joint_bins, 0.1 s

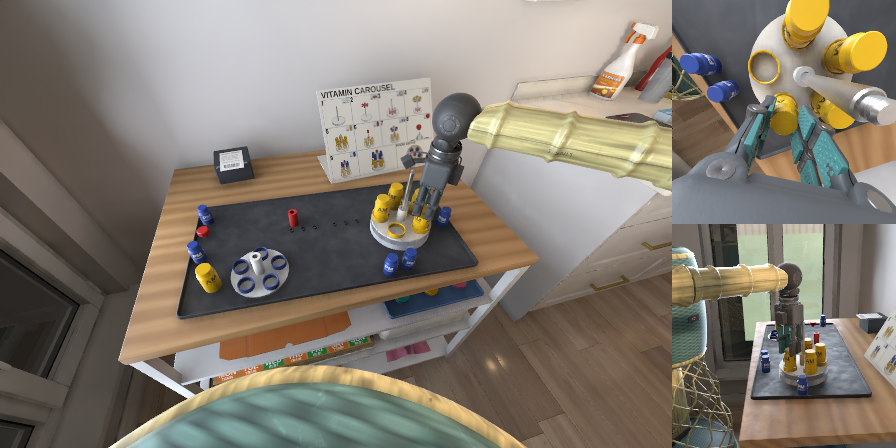R joints 104 36 82 110 101 86 -5, 677 -52 921, 0 1 -100, 98 -21 0, 31. Torso joints 522. Camera 128 23 1373, 67 20 -71, 29 -96 0

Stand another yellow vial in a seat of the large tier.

128 128 128 128 128 128 128 94 128
